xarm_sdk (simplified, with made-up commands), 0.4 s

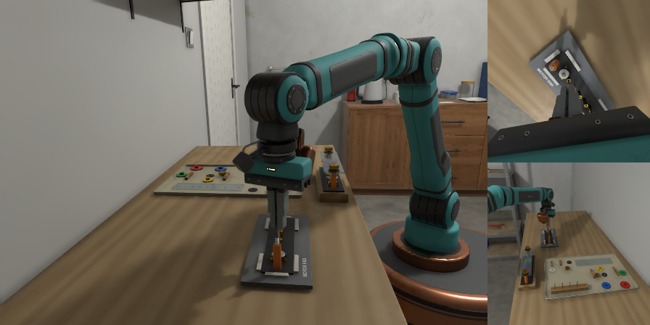R 751 500 883, 0 0 -100, 79 -62 0, 3. Camera 871 1058 1160, -10 -96 -27, -99 12 -5
arm.set_servo_cartesian([751.2, 500.2, 882.7, -180.0, 0.1, 51.9])
arm.set_gripper_position(20)

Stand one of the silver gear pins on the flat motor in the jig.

arm.set_servo_cartesian([751.1, 500.9, 872.1, -180.0, 0.2, 52.0])
arm.set_gripper_position(0)
